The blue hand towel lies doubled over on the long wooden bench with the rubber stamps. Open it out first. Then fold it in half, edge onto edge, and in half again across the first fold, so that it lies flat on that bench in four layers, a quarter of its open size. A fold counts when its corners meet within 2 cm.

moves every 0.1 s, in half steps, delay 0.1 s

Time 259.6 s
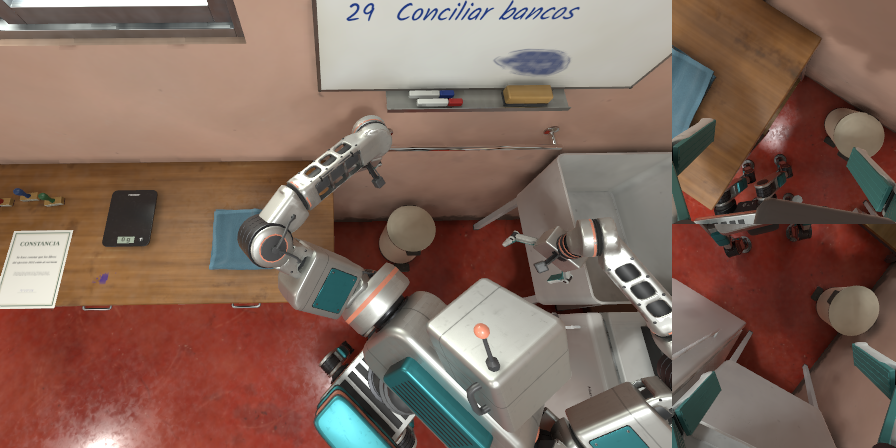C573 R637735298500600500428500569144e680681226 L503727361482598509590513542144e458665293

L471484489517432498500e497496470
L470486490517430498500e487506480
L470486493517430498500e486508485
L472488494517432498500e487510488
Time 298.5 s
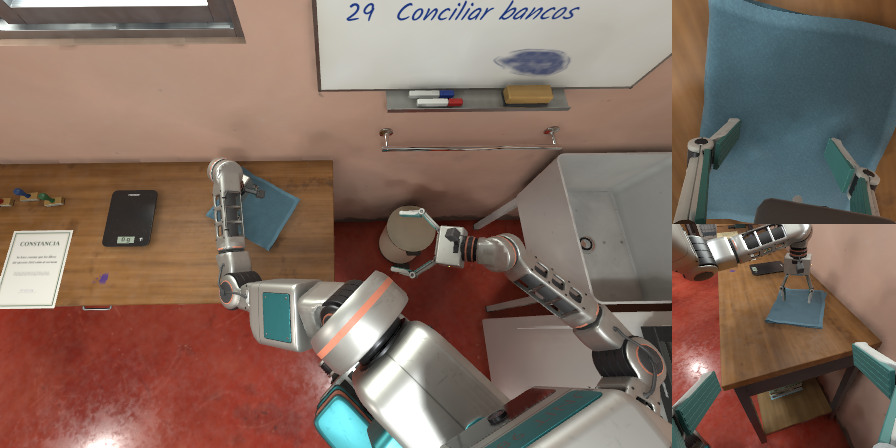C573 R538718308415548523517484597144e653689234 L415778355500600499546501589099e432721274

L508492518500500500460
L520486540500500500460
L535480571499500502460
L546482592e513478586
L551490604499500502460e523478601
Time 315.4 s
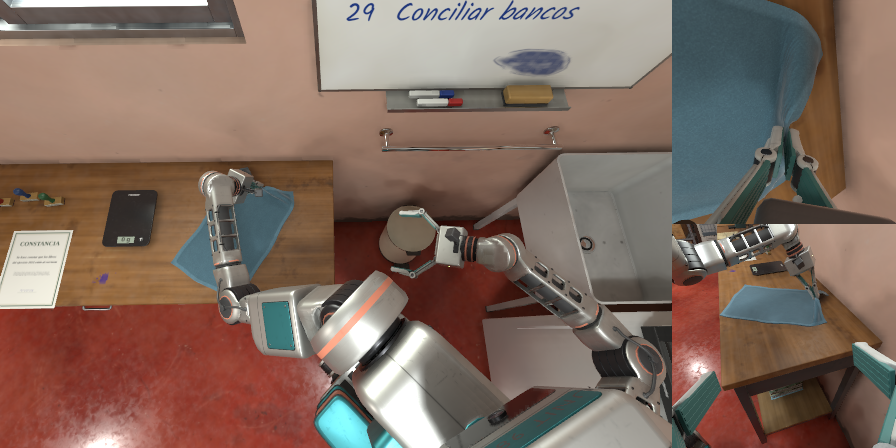C573 R538718308415548523517484597144e653689234 L423771371523587544539450577004e432723265

L456506416543500480500e560560408
L450508403540500480500e558548413
L442512388534500482500e548532419
L439516384529500484500e536518428
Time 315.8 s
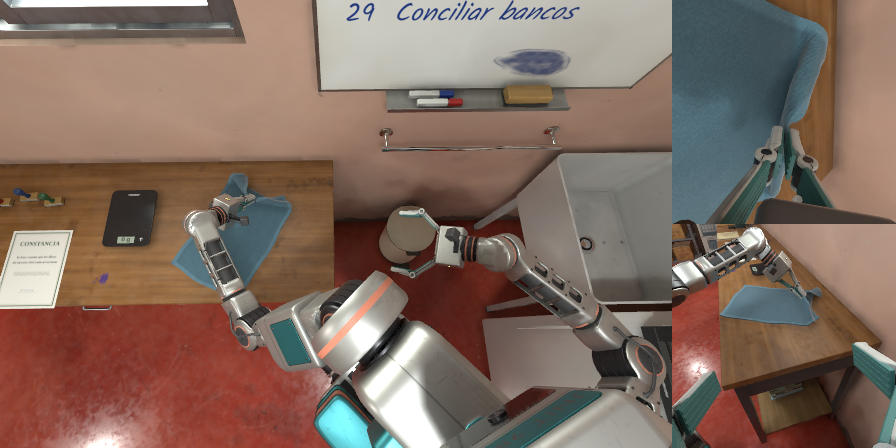C573 R538718308415548523517484597144e653689234 L416772358532571563532430563004e441734249

L447516395520500488500e523508444
L456514416513500493500
L474508447
L485504474
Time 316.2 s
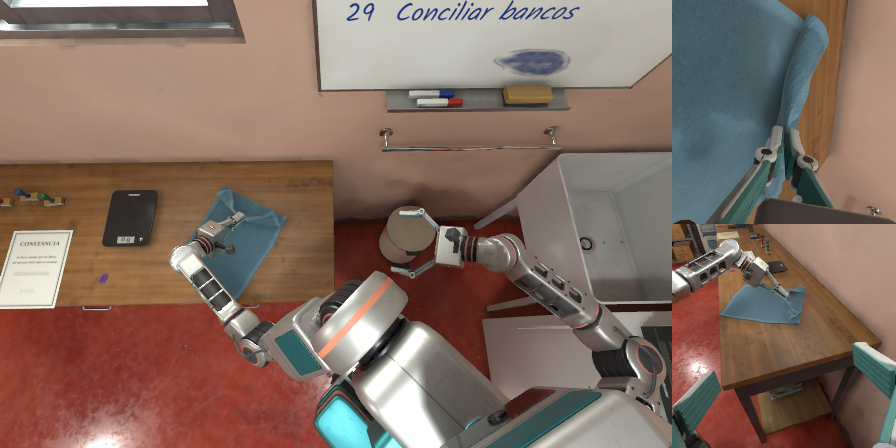C573 R538718308415548523517484597144e653689234 L407775341536561571527421554004e446736238

hold
hold
hold
hold
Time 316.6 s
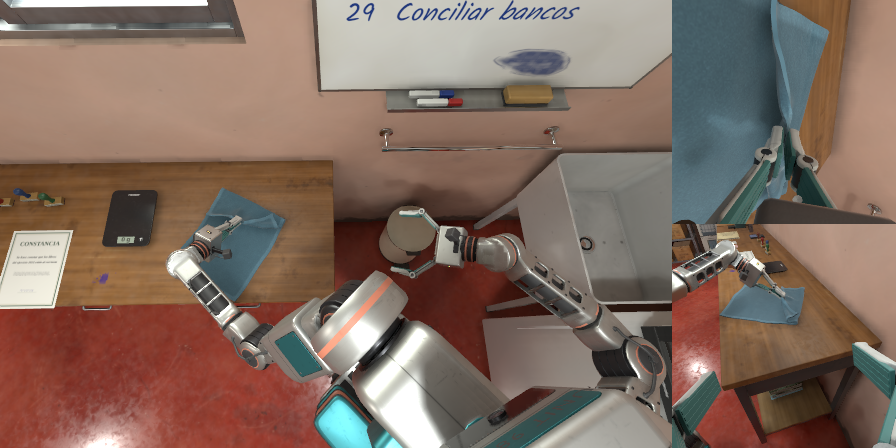C573 R538718308415548523517484597144e653689234 L407775340536561571527421554004e446735238

hold
hold
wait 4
L489502478500500500500
L476504451497500501500
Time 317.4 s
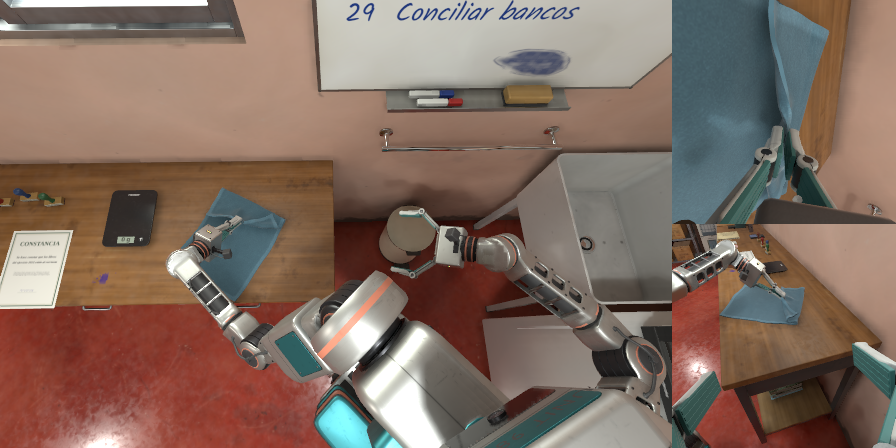C573 R538718308415548523517484597144e653689234 L407775339536561570528421555004e446735237

L456508416496500503500
L445508391496500503500e490474454
L434508377e489470453
L433508371e487470457
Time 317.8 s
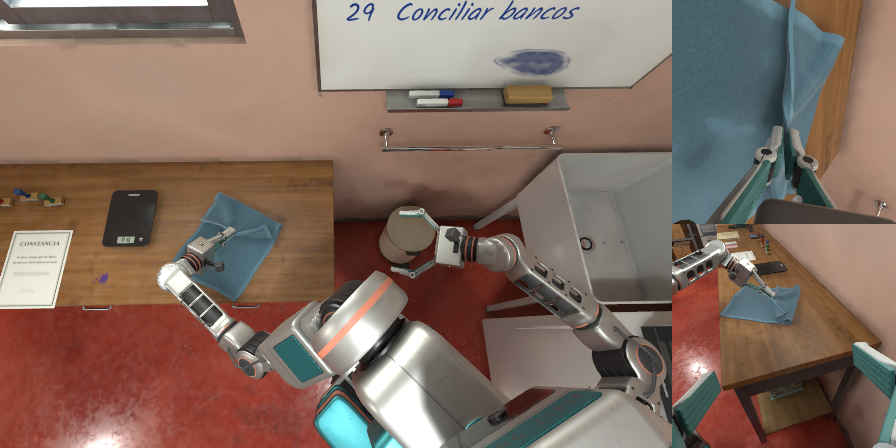C573 R538718308415548523517484597144e653689234 L400776327535563569529422556004e445733232

L432508369501500498500e483468464
L432508369506500497500
L433508370510500494500
L435510375513500493500
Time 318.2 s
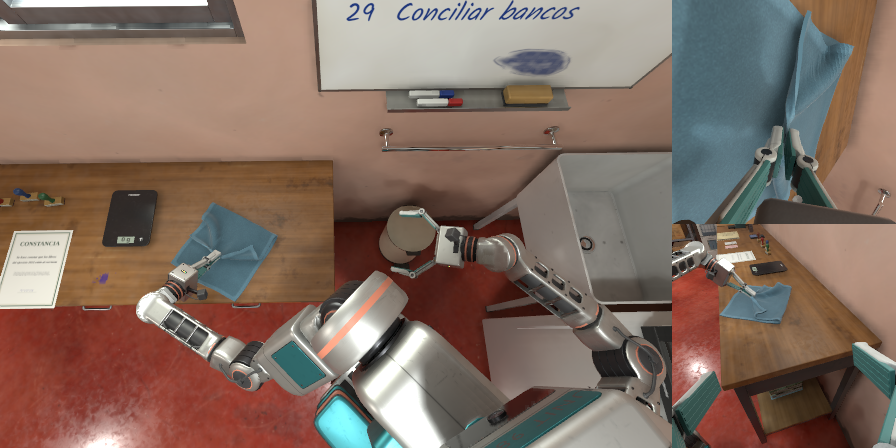C573 R538718308415548523517484597144e653689234 L388778303536561571527420554004e441726225

L443508390513500493500
L455508415512500495500
L472506447509500496500
hold
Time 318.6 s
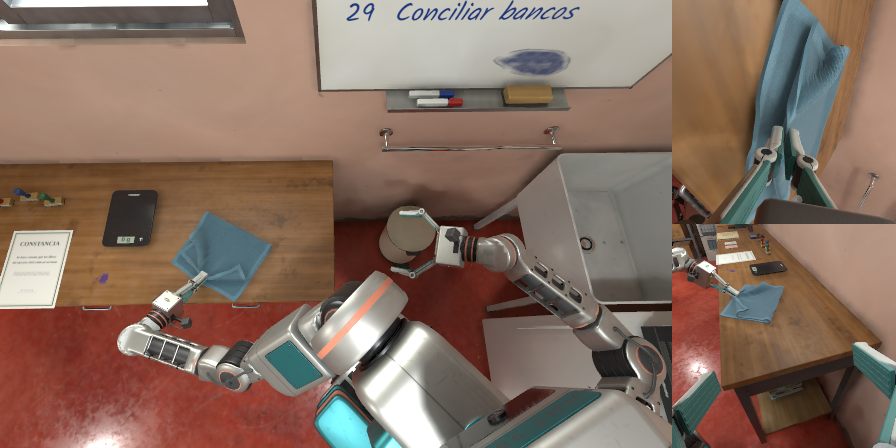C573 R538718308415548523517484597144e653689234 L380779289538555575525416549004e436721227

L496502491
hold
hold
hold
hold
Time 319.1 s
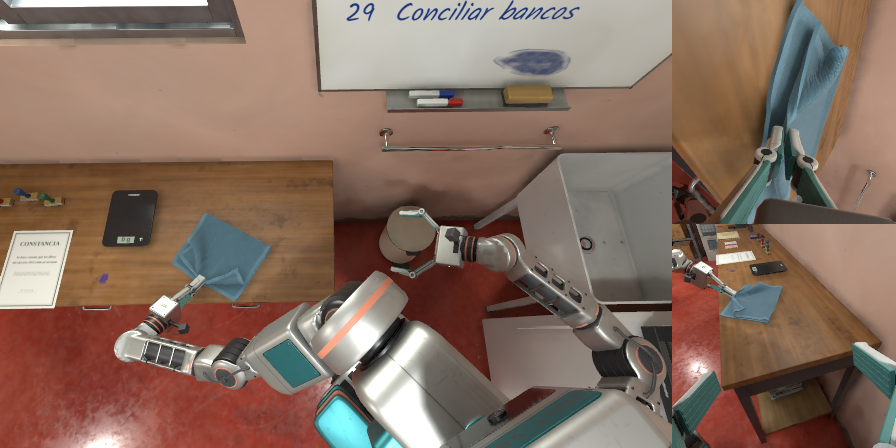C573 R538718308415548523517484597144e653689234 L379779287539554575524416548004e434719228

hold
L500500500500500500516
hold
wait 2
L499500497
